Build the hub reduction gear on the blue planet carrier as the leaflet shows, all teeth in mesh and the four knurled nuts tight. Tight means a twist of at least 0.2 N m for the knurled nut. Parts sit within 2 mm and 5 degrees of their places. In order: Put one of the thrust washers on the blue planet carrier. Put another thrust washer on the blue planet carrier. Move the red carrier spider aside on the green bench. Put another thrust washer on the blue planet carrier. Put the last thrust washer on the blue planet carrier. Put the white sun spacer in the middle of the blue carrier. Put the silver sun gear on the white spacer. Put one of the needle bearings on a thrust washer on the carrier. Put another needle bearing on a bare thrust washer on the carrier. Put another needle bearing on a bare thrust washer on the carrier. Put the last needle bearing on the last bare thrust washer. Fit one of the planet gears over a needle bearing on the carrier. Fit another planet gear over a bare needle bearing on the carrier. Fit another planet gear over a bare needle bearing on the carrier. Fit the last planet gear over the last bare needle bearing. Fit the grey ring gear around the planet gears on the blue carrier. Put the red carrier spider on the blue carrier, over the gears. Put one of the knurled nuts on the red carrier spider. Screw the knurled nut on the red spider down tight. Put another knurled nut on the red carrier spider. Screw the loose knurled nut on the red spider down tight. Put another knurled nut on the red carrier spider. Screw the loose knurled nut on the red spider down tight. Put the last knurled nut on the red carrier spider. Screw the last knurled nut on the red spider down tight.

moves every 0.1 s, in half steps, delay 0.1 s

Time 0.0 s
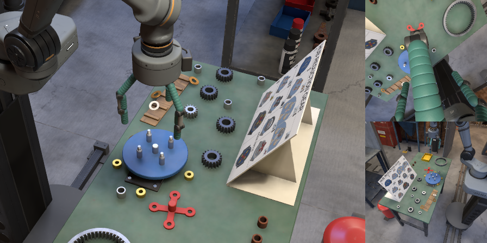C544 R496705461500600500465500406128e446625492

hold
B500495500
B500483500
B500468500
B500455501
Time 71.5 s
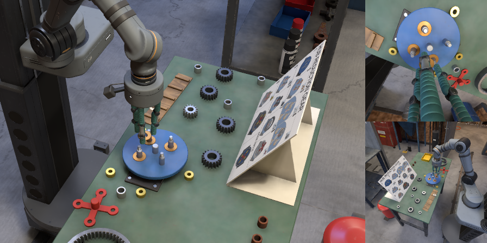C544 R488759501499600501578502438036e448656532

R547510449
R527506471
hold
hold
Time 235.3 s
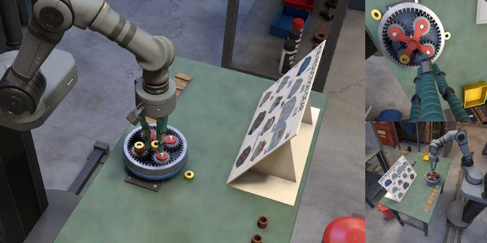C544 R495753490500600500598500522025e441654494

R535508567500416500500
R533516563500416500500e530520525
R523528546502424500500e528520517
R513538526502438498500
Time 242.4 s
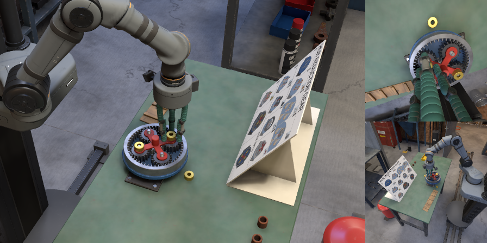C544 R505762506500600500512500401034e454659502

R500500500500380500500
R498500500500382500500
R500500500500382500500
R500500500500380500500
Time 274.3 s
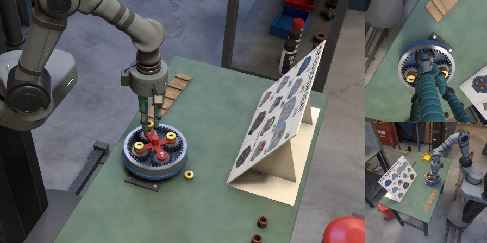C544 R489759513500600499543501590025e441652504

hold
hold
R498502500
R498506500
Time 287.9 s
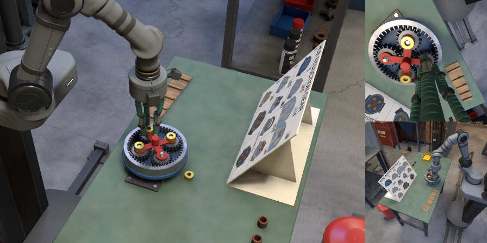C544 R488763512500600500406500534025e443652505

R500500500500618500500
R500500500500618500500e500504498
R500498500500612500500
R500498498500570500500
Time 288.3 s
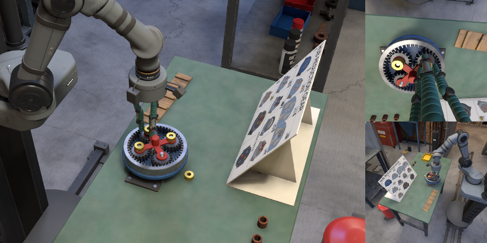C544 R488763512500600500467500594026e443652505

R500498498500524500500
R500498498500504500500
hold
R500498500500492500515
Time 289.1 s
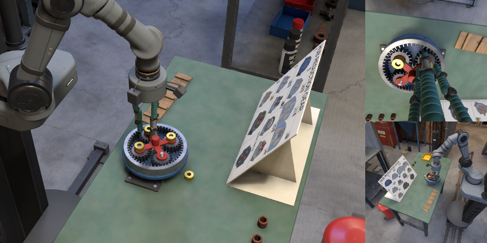C544 R488763512500600500443500582034e443652505

R500500500500380500500
R500500500500382500500
R500500500500380500500
R498500500500380500500
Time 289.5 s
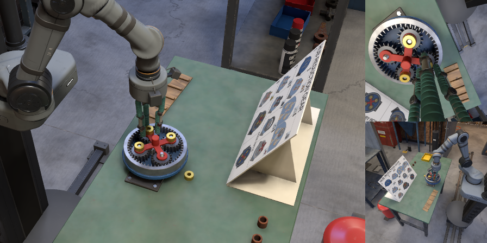C544 R488763512500600500400500495034e443652505

R498500500500382500500
R500500500500382500500
R500500500500380500500
R500500500500380500500
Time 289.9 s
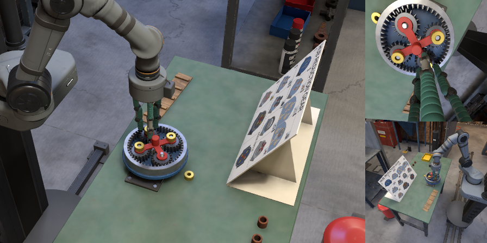C544 R488763512500600500433500426034e442652505

R500500500500380500500
R500500500500380500500
R500500500500380500500
R500500500500382500500
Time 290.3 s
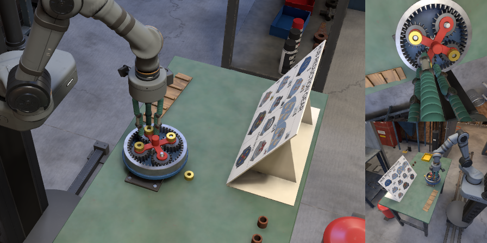C544 R488763512500600500516500401034e442652504

R502500500500380500500
R502500502500380500500
R500500502500382500500
R500500500500382500500
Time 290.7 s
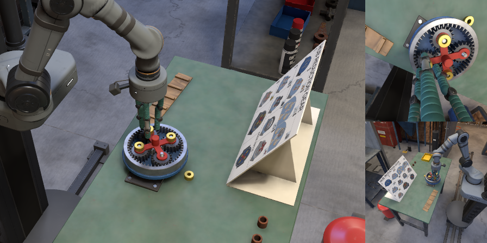C544 R488763512500600501587500451034e442652504

R500500498500382500500
R500500500498380500500
R500500500498380500500e496506498
R500500500500396500487
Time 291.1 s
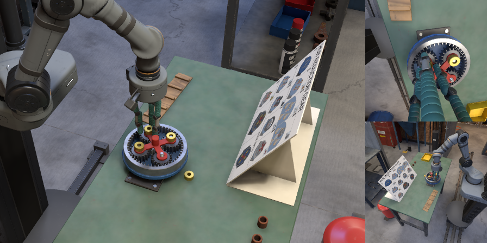C544 R488763512500600500593500538034e442652504

R500500498500480500500
R502500500500570500500
R502500502500612500500
R500500500500620500500
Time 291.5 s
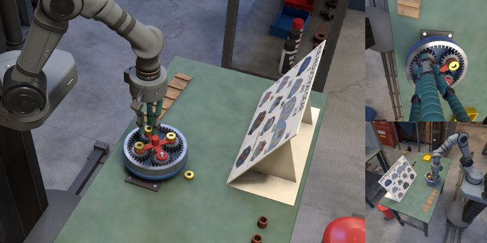C544 R488763512500600500594500534026e442653504

R500500500500620500500
R500500500500620500500
R500500500500620500500
R500500500500620500500
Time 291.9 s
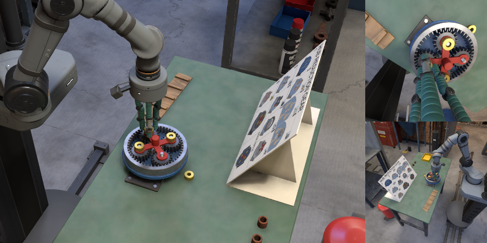C544 R488763512500600500585500447025e442653504

R500500500500620500500
R500500500500620500500
R500500500500618500500
R500500500500618500500e496504498
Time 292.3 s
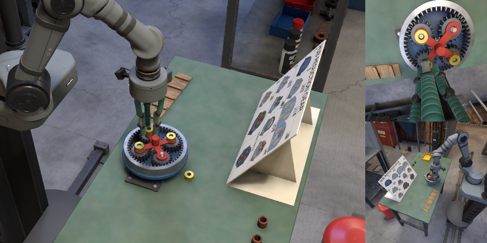C544 R488763512500600500511500401025e443652504

R500500500500620500500
R500500500500620500500
R500500500500618500500
R500500500500620500500
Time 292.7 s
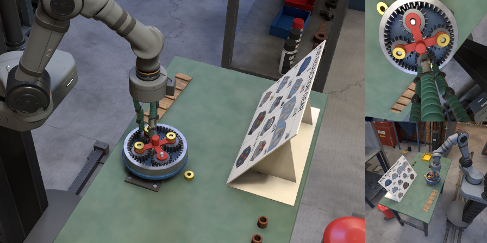C544 R488763512500600500422500437025e443653504

R500500500500620500500
R500500500500620500500
R500500500500620500500
R500500500500618500500
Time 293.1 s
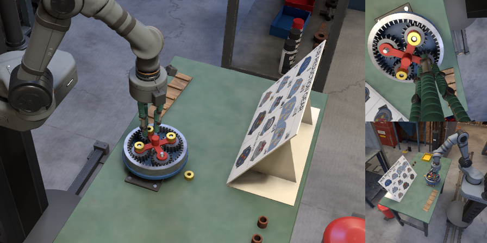C544 R488763512500600500401500511025e443652505

R500500500500620500500e498502498
R500500500500620500500
R500500500500620500500
R500500500500610500500
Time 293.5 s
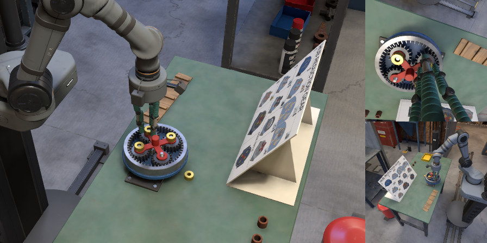C544 R488763512500600500447500585025e443652505

R500500500500570500500
hold
hold
hold
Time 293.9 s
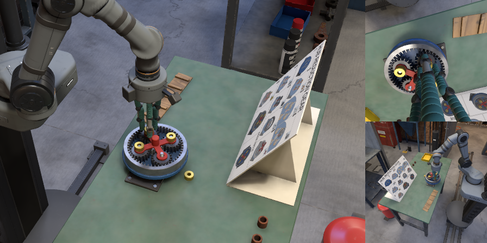C544 R488763512500600500486500599025e443652505

R500500500500450500514
R500500500500400500508
R500500500500382500500
R500500500500382500500
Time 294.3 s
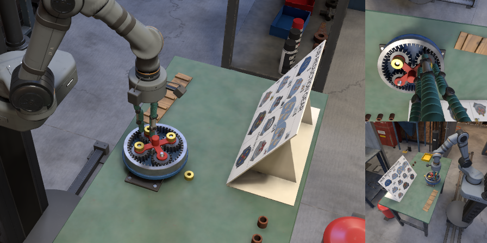C544 R488763512500600500434500575025e443652505

R500500500500380500500
R500500500500378500500
R500500500500380500500
R500500500500382500500
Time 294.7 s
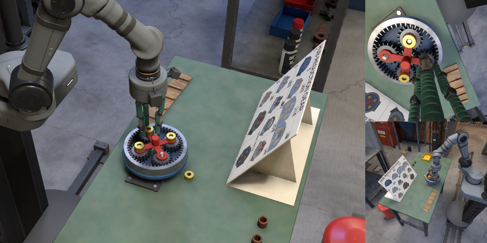C544 R488763512500600500400500505034e443652505

R500500500500382500500
R500500500500380500500
R500500500500380500500
R500498500500380500500
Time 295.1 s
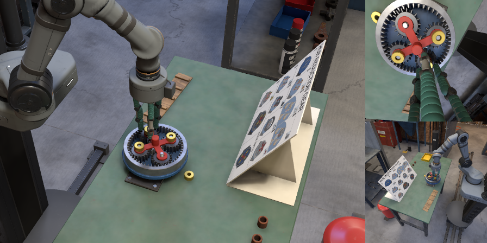C544 R488763512500600500442500418034e443652505

R498498498500382500500
R498500498500380500500
R500500500500380500500
R500500500500380500500
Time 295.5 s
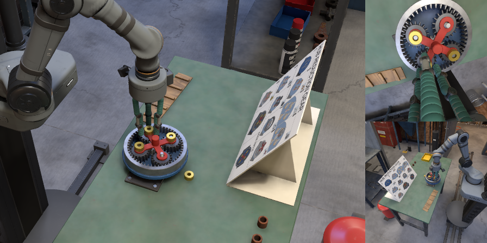C544 R488763512500600500517500401034e442652505

R500500500500380500500
R500500500500382500500
R500500500500380500500
R500500500500380500500
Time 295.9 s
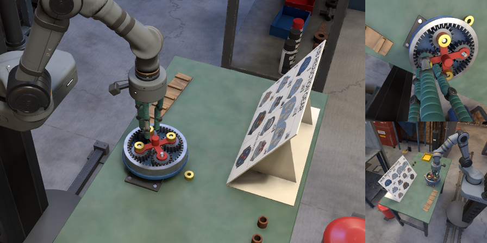C544 R488763512500600500588500452034e442652504

R500500500500382500500
R500500500500380500500
R500500500500380500500
R502500500500396500485
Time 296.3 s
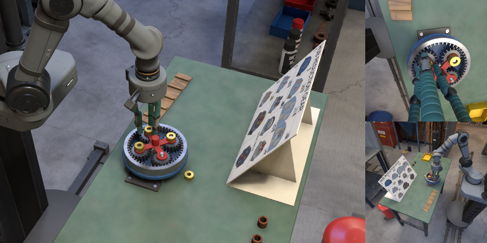C544 R488763512500600501587500548034e442653504

R502502500500480500500e498506496
R500502500498570500500
R500500498498612498500
R500500498500620500500
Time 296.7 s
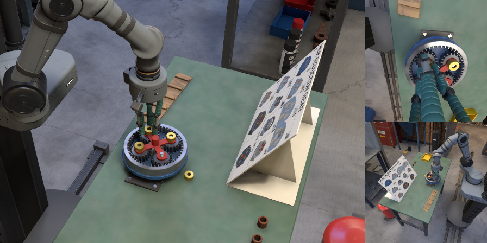C544 R488763512500600500594500534026e442653504

R500500498502620500500
R500500500500620500504
R500500500500620500500
R500500500500620500500
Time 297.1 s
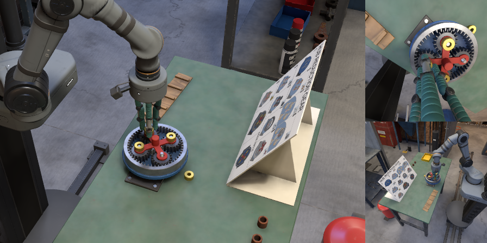C544 R488763512500600500579500438025e442653504

R500500500500620500500
R500500500500620500500
R500500500500618500500
R500500500500620500500e496504496
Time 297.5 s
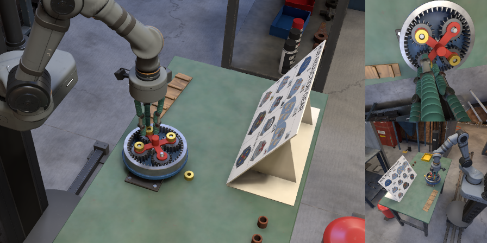C544 R488763512500600500501500400025e443652505

R500500500502620500500
R498500500502620500500
R498500500500620500500
R498500500500620500500
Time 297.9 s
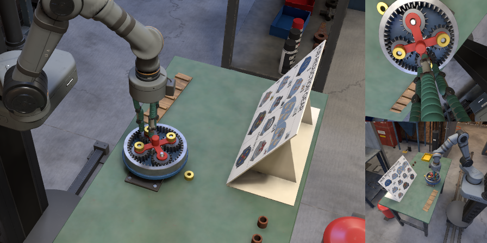C544 R488763512500600500422500437025e442653504

R500500500500620500500
R500500500500620500500
R500500500500618500500
R500500500500620500500
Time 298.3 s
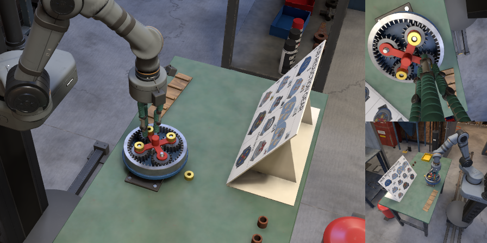C544 R488763512500600500402500521025e443652504

R500500500500620500500
R500500500502620500500
R498500500502620500500
R498500500500612500500
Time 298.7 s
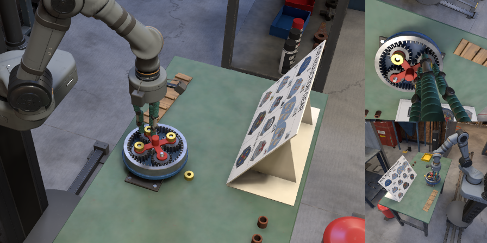C544 R488763512500600500446500584025e443652505

R498500500500570500500
hold
R498500500500504500500
hold
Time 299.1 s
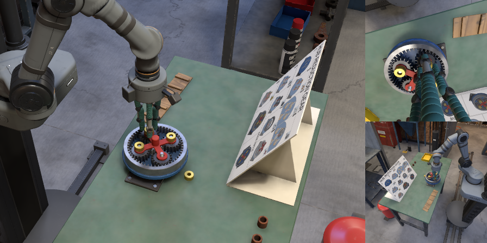C544 R488763512501600500486500599025e443652505

hold
R498500500500500500515
R498500500500500500508
hold
hold
